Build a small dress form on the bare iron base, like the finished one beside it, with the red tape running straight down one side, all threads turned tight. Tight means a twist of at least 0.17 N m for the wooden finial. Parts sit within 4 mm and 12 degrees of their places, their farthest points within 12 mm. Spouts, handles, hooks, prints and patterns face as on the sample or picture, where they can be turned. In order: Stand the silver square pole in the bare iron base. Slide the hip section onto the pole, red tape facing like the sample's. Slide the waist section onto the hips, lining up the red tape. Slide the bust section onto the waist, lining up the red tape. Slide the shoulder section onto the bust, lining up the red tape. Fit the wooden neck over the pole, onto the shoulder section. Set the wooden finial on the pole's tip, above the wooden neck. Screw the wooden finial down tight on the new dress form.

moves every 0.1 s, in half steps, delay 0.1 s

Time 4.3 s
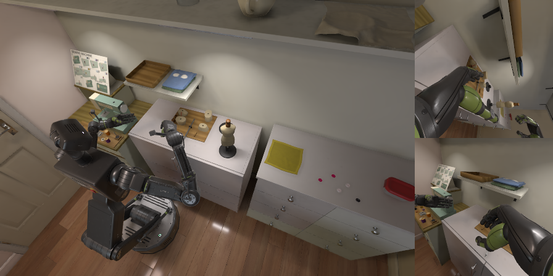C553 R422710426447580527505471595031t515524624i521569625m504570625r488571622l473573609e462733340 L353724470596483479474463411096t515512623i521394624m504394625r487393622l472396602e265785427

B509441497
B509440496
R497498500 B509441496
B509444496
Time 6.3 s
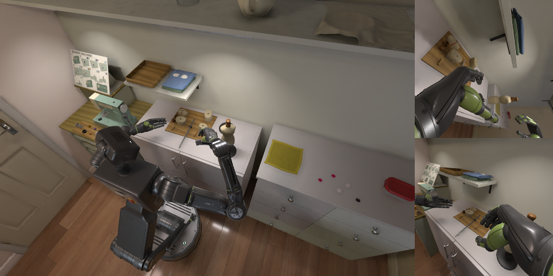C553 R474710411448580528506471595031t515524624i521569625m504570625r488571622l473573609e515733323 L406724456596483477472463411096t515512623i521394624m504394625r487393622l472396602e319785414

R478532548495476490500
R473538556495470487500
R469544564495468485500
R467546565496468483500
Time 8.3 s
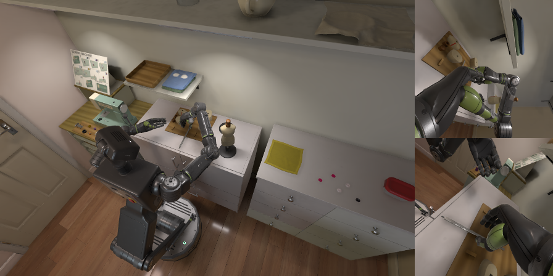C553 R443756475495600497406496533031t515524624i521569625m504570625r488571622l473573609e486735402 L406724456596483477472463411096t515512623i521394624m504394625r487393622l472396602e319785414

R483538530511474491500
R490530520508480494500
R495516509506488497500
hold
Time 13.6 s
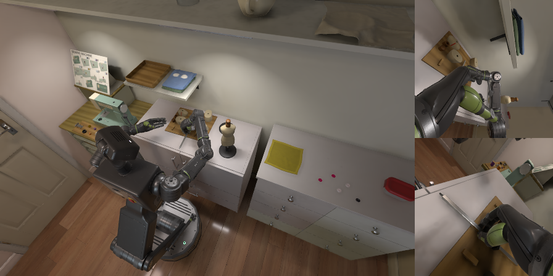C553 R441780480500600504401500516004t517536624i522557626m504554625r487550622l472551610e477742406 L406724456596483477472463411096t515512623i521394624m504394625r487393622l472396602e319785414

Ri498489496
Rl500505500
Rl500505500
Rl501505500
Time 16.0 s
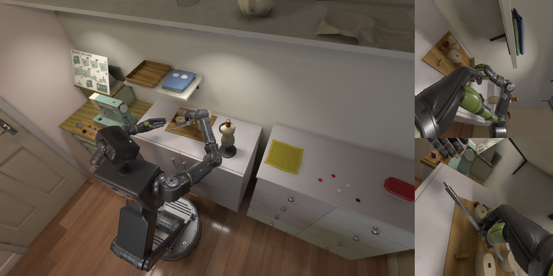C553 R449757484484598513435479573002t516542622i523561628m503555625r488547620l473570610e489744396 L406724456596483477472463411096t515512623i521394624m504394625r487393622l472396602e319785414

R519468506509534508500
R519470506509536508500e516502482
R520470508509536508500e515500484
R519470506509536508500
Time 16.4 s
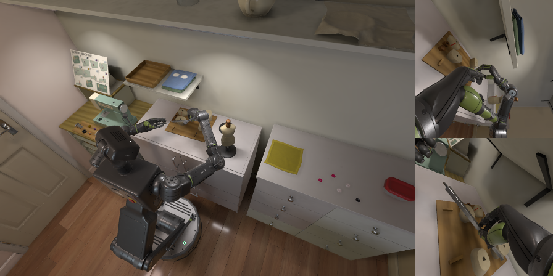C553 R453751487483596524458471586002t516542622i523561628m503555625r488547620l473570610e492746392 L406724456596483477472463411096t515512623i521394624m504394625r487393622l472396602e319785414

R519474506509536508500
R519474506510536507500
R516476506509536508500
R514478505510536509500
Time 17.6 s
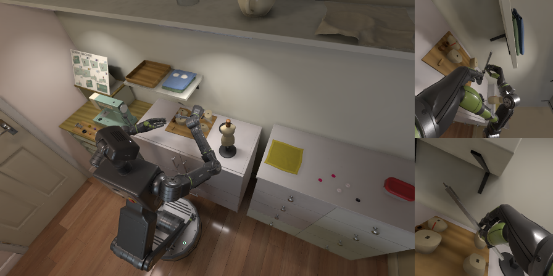C553 R461741492489582556540452578002t516542622i523561628m503555625r488547620l473570610e486757389 L406724456596483477472463411096t515512623i521394624m504394625r487393622l472396602e319785414

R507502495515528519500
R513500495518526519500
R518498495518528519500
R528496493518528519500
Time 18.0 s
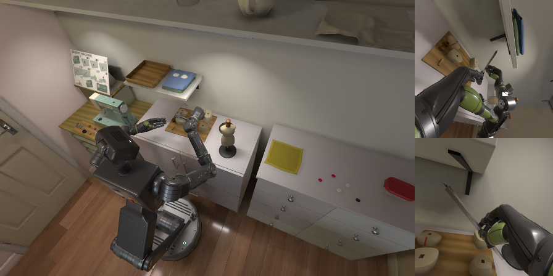C553 R464741492490574567559451564002t516542622i523561628m503555625r488547620l473570610e481763388 L406724456596483477472463411096t515512623i521394624m504394625r487393622l472396602e319785414

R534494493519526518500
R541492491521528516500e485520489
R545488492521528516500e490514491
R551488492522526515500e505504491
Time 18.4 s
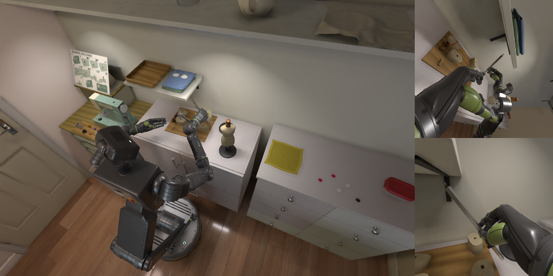C553 R472740491496563578577452543002t516542622i523561628m503555625r488547620l473570610e476769386 L406724456596483477472463411096t515512623i521394624m504394625r487393622l472396602e319785414

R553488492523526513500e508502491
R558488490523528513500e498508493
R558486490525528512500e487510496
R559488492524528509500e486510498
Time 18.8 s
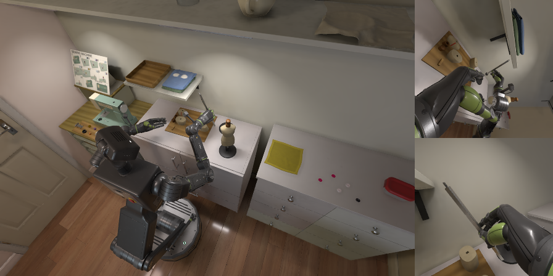C553 R484737490506549587588456518002t516542622i523561628m503555625r488547620l473570610e477770384 L406724456596483477472463411096t515512623i521394624m504394625r487393622l472396602e319785414

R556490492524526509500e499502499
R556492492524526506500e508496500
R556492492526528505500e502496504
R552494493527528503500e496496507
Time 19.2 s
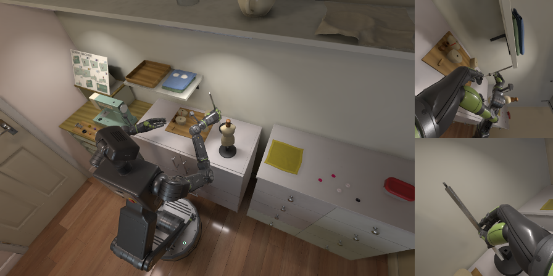C553 R497735489522533592591460492002t516542622i523561628m503555625r488547620l473570610e476771383 L406724456596483477472463411096t515512623i521394624m504394625r487393622l472396602e319785414

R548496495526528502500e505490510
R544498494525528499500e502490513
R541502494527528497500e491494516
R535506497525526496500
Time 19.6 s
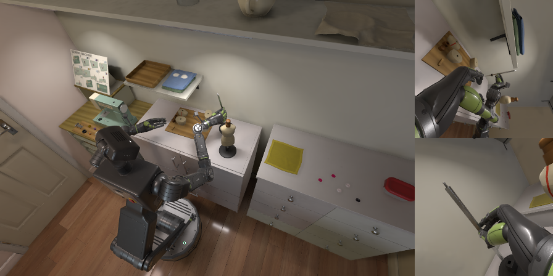C553 R509734488543513589586465463002t516542622i523561628m503555625r488547620l473570610e475769386 L406724456596483477472463411096t515512623i521394624m504394625r487393622l472396602e319785414

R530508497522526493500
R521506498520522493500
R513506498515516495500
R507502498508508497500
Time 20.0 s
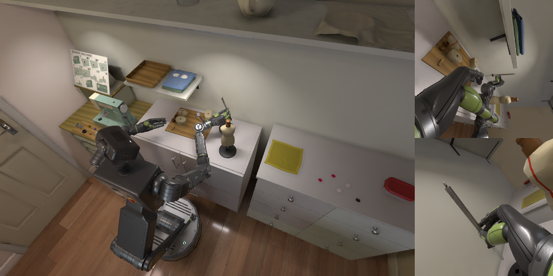C553 R515736488556500583578468446002t516542622i523561628m503555625r488547620l473570610e473768390 L406724456596483477472463411096t515512623i521394624m504394625r487393622l472396602e319785414

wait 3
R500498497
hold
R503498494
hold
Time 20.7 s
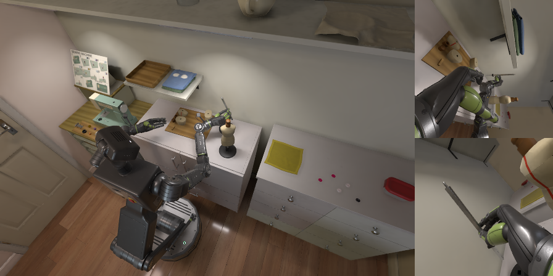C553 R515736488558497581577469444002t516542622i523561628m503555625r488547620l473570610e472767391 L406724456596483477472463411096t515512623i521394624m504394625r487393622l472396602e319785414

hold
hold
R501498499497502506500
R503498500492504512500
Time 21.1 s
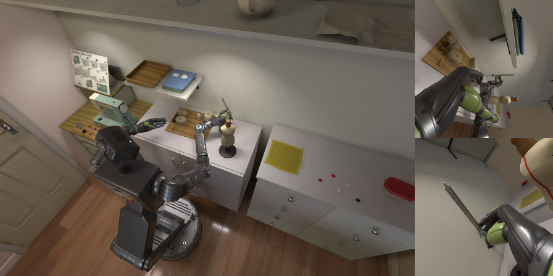C553 R516736487558498581577469444002t516542622i523561628m503555625r488547620l473570610e472767390 L406724456596483477472463411096t515512623i521394624m504394625r487393622l472396602e319785414

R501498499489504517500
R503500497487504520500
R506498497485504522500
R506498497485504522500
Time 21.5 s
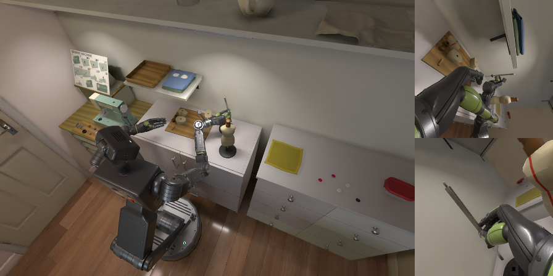C553 R516737488560511579579474444002t516542622i523561628m503555625r488547620l473570610e470766393 L406724456596483477472463411096t515512623i521394624m504394625r487393622l472396602e319785414

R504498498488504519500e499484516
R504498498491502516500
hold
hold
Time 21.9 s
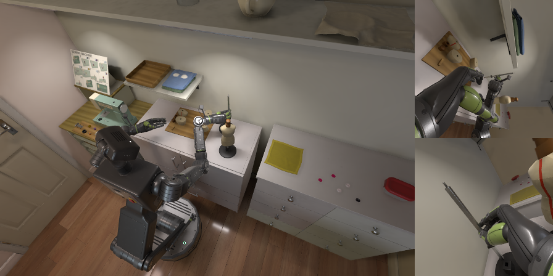C553 R518738488559526576581480445002t516542622i523561628m503555625r488547620l473570610e469763396 L406724456596483477472463411096t515512623i521394624m504394625r487393622l472396602e319786414

hold
R496498496499506501500
R490498496499510501500
R487498496500512503500
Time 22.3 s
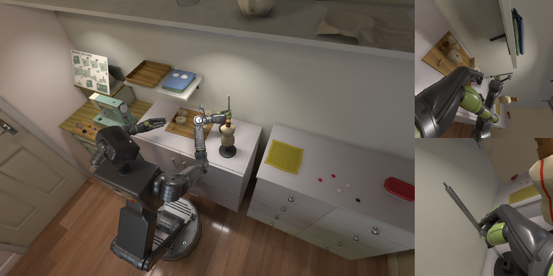C553 R517738487560528574580481443002t516542622i523561628m503555625r488547620l473570610e468763398 L406724456596483477472463411096t515512623i521394624m504394625r487393622l472396602e319785414

R487496496500512503500
R490498496499510501500
R491500495500508500500
R496500496500506500500
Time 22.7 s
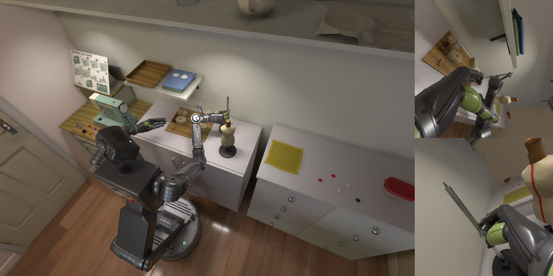C553 R515738487565530570576481437002t516542622i523561628m503555625r488547620l473570610e465761400 L406724456596483477472463411096t515512623i521394624m504394625r487393622l472396602e319785414

hold
hold
hold
R500500497
R500504497
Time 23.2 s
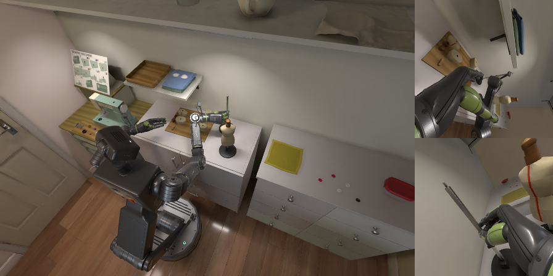C553 R514738487567530568574481435002t516542622i523561628m503555625r488547620l473570610e464760401 L406724456596483477472463411096t515512623i521394624m504394625r487393622l472396602e319785414

R500508497
R500510497
R500498497
R501496499
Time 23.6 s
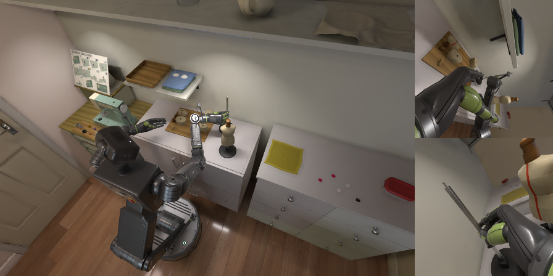C553 R514739486567529568574481435001t516542622i523562628m503556625r488547620l473570610e464761400 L406724456596483477472463411096t515512623i521394624m504394625r487393622l472396602e319785414

hold
hold
hold
hold
R500496500501504501500
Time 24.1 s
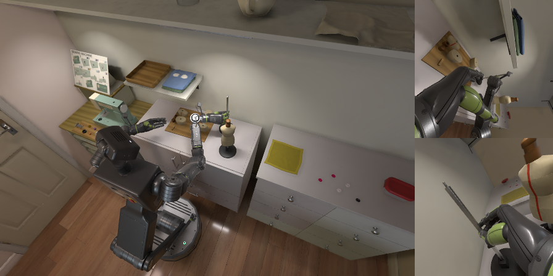C553 R514739487567530568574481435001t516542622i523562628m503556625r488547620l473570610e464761401 L406724456596483477472463411096t515512623i521394624m504394625r487393622l472396602e319785414

R499496501501508501500
R497496503501510501500
R500496503500510500500e501478514
hold
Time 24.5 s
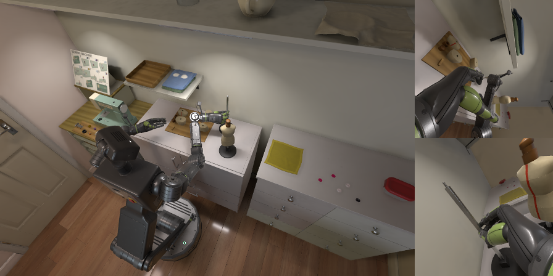C553 R514739487570530565571482432001t516542622i523562628m503556625r488547620l473570610e463758403 L406724456596483477472463411096t515512623i521394624m504394625r487393622l472396602e319785414

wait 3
R500498497
hold
R500500497
R500502497
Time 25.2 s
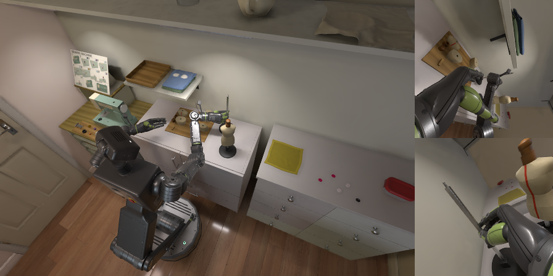C553 R514739488572530563569482430001t516542622i523562628m503556625r488547620l473570610e463757404 L406724456596483477472463411096t515512623i521394624m504394625r487393622l472396602e319786414

R500502497503502500500
R499500499503508500500
R497498500500514500500
R497500500500518500500
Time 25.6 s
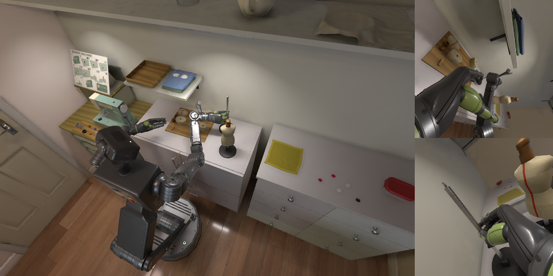C553 R514740488573529562567483428002t516542622i523562628m503556625r488547620l473570610e462756405 L406724456596483477472463411096t515512623i521394624m504394625r487393622l472396602e319786414

R497500500500518500500
R499500499500512500500
hold
hold
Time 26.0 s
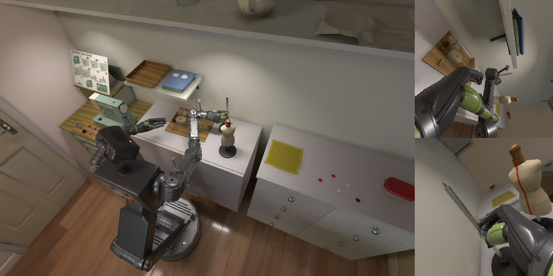C553 R514740488580529553559482421002t516542622i523562628m503556625r488547620l473570610e459750409 L406724457596483477472463411096t515512623i521394624m504394625r487393622l472396602e319786414

hold
R501500499
R501504499
R500508497e507498498
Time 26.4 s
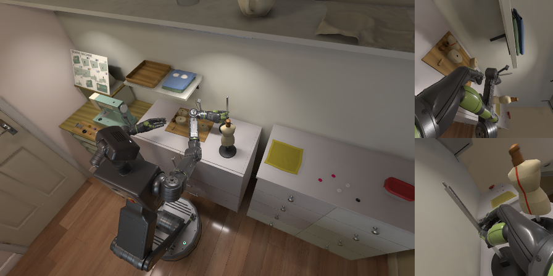C553 R514741488580529552558482421002t516542622i523562628m503556625r488547620l473570610e459750409 L406724456596483477472463411096t515512623i521394624m504394625r487393622l472396602e319786414

R500510497e511498497
R501508496e510498498
R500506497e506498500
R500506497e506498500
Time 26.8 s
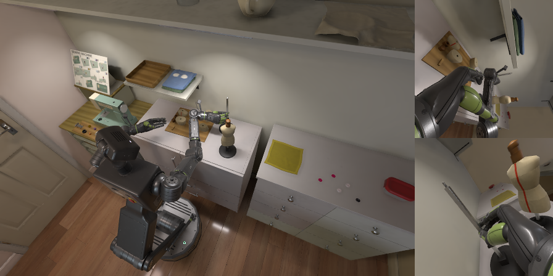C553 R514743488580529552558482421002t516542622i523562628m503556625r488547620l473570610e461750409 L406724456596483477472463412096t515512623i521394624m504394625r487393622l472396602e319786414

R501508496e506498500
R501508496e504498498
R500508497e506498500
R500508497e506498500
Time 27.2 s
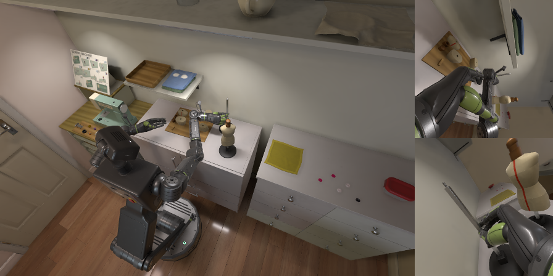C553 R514745488580529552558482421002t516542622i523562628m503556625r488547620l473570610e462749409 L406724456596483477472463411096t515512623i521394624m504394625r487393622l472396602e319785414

R501506499e506496500
R500506497e503496500
R500508497e503498500
R500508497e503498500
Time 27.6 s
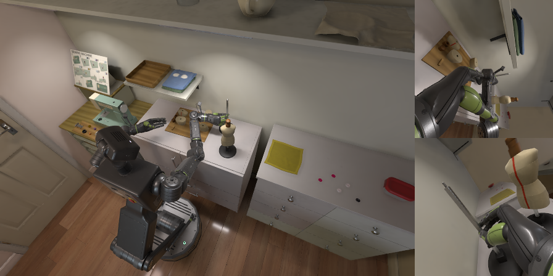C553 R514747488580529553558482421002t516542622i523562628m503556625r488547620l473570610e463749408 L406724456596483477472463411096t515512623i521394624m504394625r487393622l472396602e319785414

R501498496e499500501
R503496497
hold
hold
